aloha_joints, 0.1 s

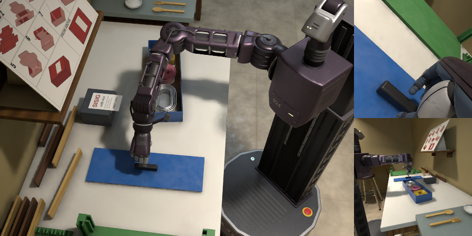R joints 93 55 -109 92 100 -37 -16, 548 -196 55, 1 -1 -100, 68 73 0, 17, tips 12 19 104, 13 60 105, 5 37 62, -8 34 56, -18 33 50. Torso joints 595. Base. Camera 888 420 1196, -37 -48 -79, -79 61 0
[1.629, 0.954, -1.907, 1.606, 1.749, -0.652, -0.279, 0.21, 0.012, 0.019, 0.104, 0.013, 0.060, 0.105, 0.005, 0.037, 0.062, -0.008, 0.034, 0.056, -0.018, 0.033, 0.050, 0.595, 0.000, 0.000, 0.000]

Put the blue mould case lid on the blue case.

[1.600, 0.912, -1.897, 1.555, 1.765, -0.642, -0.285, 0.22, 0.013, 0.018, 0.105, 0.013, 0.060, 0.105, 0.005, 0.037, 0.062, -0.009, 0.034, 0.056, -0.018, 0.033, 0.051, 0.595, 0.000, 0.000, 0.000]
